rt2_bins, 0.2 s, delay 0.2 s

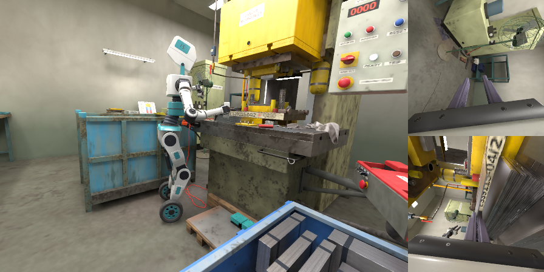R 491 -141 889, 52 85 -1, -1 -1 -100, 2. L 460 732 1066, 46 82 -33, 15 30 94, 40. Base. Camera -150 -1609 890, 27 95 -16, 96 -26 4

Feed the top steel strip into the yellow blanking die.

0 137 132 162 128 128 145 255 148 109 135 135 124 101 175 128 128 128
